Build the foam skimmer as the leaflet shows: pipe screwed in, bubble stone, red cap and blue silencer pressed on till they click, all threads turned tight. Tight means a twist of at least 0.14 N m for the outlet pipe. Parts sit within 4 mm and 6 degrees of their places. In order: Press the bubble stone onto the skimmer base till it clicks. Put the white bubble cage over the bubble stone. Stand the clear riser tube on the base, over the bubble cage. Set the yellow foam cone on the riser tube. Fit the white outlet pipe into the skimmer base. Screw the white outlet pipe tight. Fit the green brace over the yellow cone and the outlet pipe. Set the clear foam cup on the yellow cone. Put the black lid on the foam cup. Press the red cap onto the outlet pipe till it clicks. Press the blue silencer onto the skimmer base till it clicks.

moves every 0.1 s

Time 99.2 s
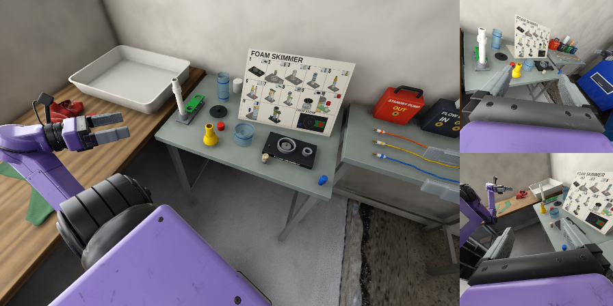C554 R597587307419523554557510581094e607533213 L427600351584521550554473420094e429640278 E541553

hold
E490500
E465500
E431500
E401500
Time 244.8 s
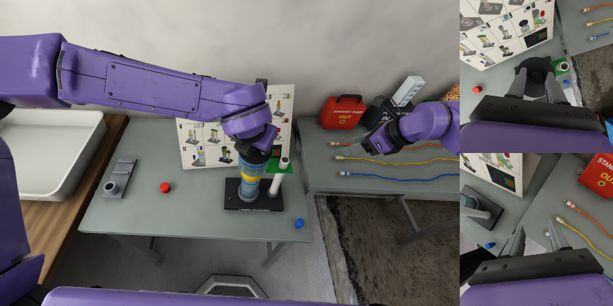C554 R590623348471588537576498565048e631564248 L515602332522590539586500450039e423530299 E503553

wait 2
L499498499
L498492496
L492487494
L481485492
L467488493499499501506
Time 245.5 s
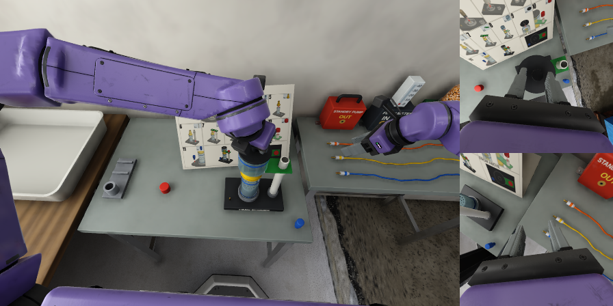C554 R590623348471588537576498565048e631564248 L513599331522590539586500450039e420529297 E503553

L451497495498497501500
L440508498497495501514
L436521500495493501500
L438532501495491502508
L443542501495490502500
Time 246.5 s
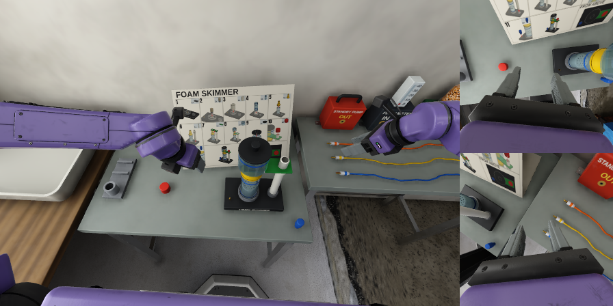C554 R590623348471588537576498565048e631564248 L468624331511594531595499469063e388543286 E503553

L452553502495490503500
L452552503495491502500
L453552504496493502500
L454551505497495501500
L457549506499497501500
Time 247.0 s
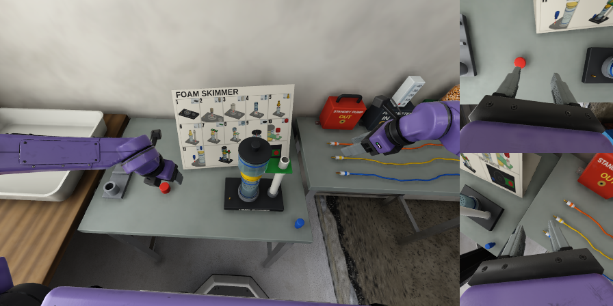C554 R590623348471588537576498565048e631564248 L448646332506597525598499480063e380554282 E503553

L465543506
L477534505
L489523504
L496512503
hold
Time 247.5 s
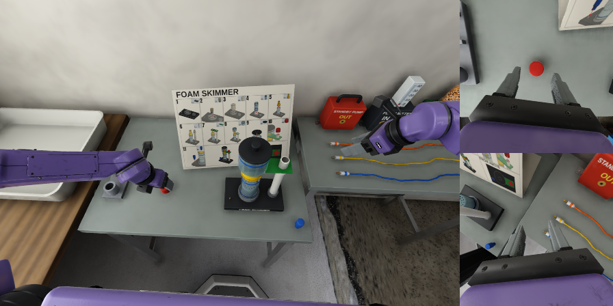C554 R590623348471588537576498564048e631564248 L439660334505597525598500481063e378560282 E503553

hold
L500500500
hold
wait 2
L501506501
L501513503500499500500
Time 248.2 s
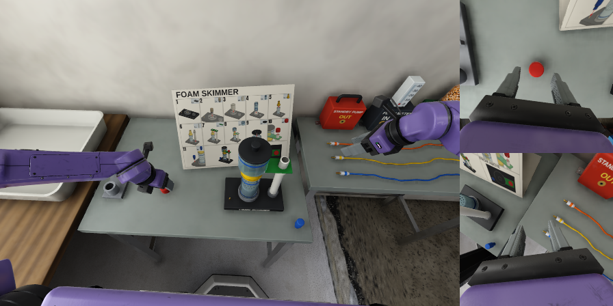C554 R590623348471588537576498565048e631564248 L439661335505597525598500482063e378560282 E503553

L501520505
L501523506
L501521506
L501516504
L501510502
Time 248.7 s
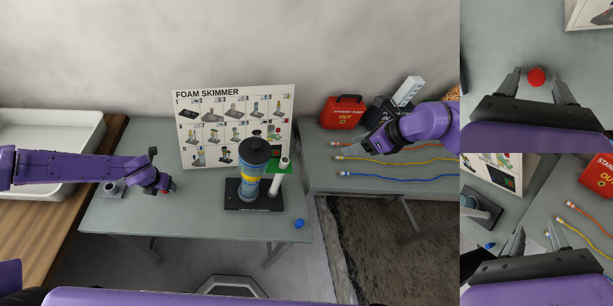C554 R590623348471588537576498564048e631564248 L439669337505597525598500482063e382563287 E503553

hold
hold
hold
L500500500500500500460
L500500500500500500460
L500500500500500500460
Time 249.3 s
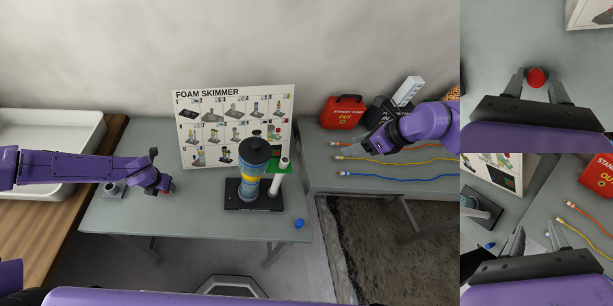C554 R590623348471588537576498564048e631564248 L439670337505597525598500482034e382564288 E503553

L500500500500500500477
hold
hold
L500493500
L502486499
L510473497
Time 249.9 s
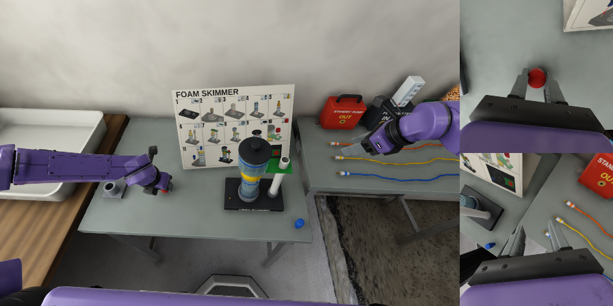C554 R590623348471588537576498565048e631564248 L440667337505597526598500482033e382563287 E503553

L519463493
L530455490500501500500
L537451488500503500500
L541449486500507500500
L542449486500512500500
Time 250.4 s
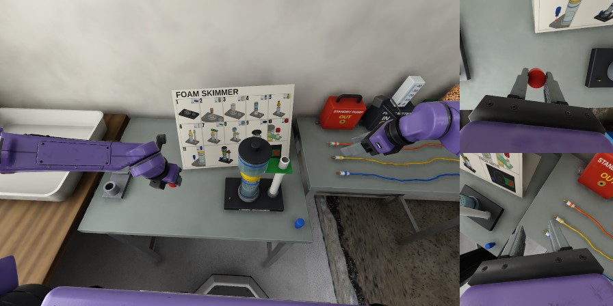C554 R590623348471588537576498565048e631564248 L453648333506596526598500478033e384555287 E503553

L541450486499517500500
L540452487499520500500
L539455488500522500500
L539456489500523500500
L538457489500524500500
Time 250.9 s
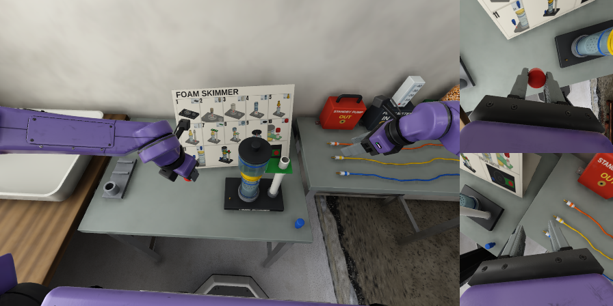C554 R590623348471588537576498565048e631564248 L470628327512597523587501450033e389544288 E503553

L538457489500524500500
L538457489500524500500
L538457489500524499500
L538457488499523499500
L538457489499523500500
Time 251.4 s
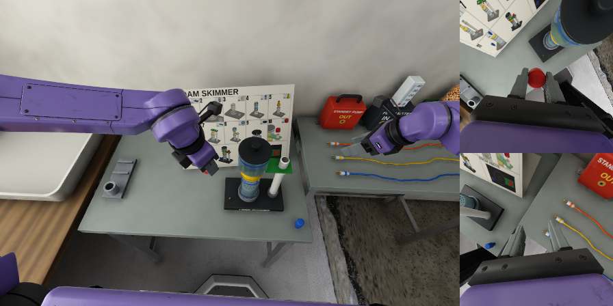C554 R590623348471588537576498564048e631564248 L486610323519597517564500423033e397537290 E503553

L540458489500523500500
L542461490500524500500
L546467493500524499500
L550473495499524499500
L553480499499523499500
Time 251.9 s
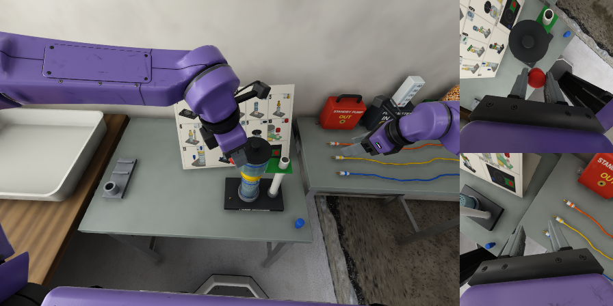C554 R590623348471588537576498564048e631564248 L505595320524597509534500406033e409531294 E503553

L556486501500523499500
L559492504500523499500
L560498507501521499500
L554514514500517499500
L544530521501513499500
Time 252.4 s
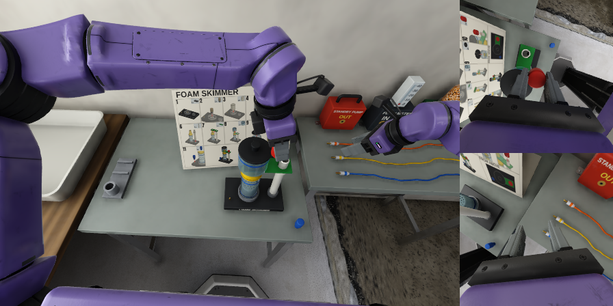C554 R590623348471588537576498564048e631564248 L529594322525597501504499400033e431533302 E503553

L531542525
L520545525
L511538518501501500500
L505528511
L501516505
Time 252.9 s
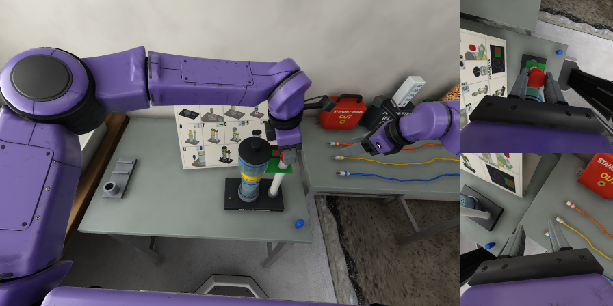C554 R590623348471588537576498564048e631564248 L537609330526597500499500400033e443543307 E503553

hold
hold
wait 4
L500501500
L500503500
L500505501
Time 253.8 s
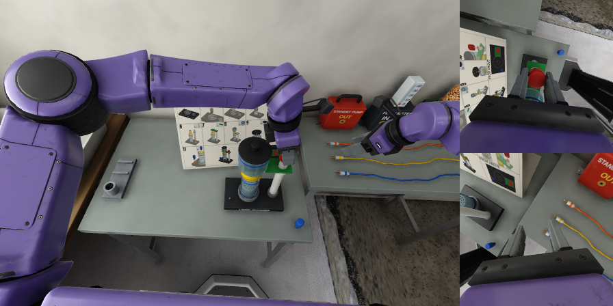C554 R590623348471588537576498565048e631564248 L537611330526597500499501400033e443544307 E503553

L500506501
L500507500
L500507500
L500507499
L500506500
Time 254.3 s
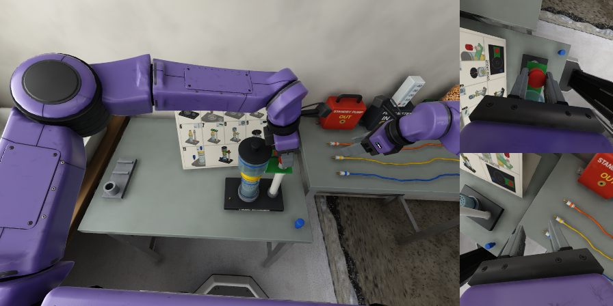C554 R590623348471588537576498565048e631564248 L537614330526597500499501400033e443545308 E503553

L500506500
L500506500
L500507500
L500507500
L499507500
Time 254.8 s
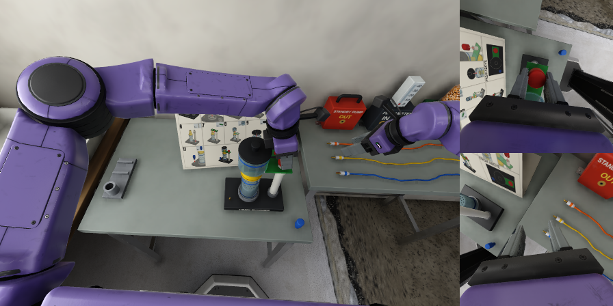C554 R590623348471588537576498565048e631564248 L537617330526597500499501400033e443546308 E503553

L499506500
L499508500
L500510500
L500512500
L500514500
